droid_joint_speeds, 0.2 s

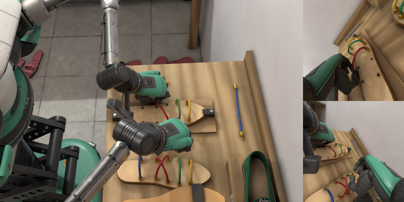R joints 137 56 -111 112 99 -56 19, 530 -131 993, 0 -1 -100, 80 60 -1, 8, tips 17 31 106, 18 63 108, 6 43 74, -10 41 66, -21 39 59. L joints 116 28 -99 115 63 -100 91, 490 63 903, -4 25 -97, -98 -19 -1, 0, tips 18 -35 106, 19 -52 108, 7 -44 67, -10 -42 59, -22 -41 53. Torso joints 168. Base. Camera 511 -521 1813, -3 54 -84, 100 0 -3

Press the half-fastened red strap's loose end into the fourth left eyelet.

[0.00, 0.00, 0.00, 0.01, 0.00, 0.00, 0.01, 0.92, 0.000, 0.000, 0.000, 0.000, 0.000, 0.000, 0.000, 0.000, 0.000, 0.000, 0.000, 0.000, 0.000, 0.000, 0.000, 0.04, 0.37, 0.20, 0.26, 0.01, 0.33, -0.25, 1.00, 0.000, -0.005, 0.004, 0.000, 0.000, 0.000, 0.000, 0.000, 0.000, 0.000, 0.000, 0.000, 0.000, 0.000, 0.000, 0.000, 0.000, 0.000, 0.00]
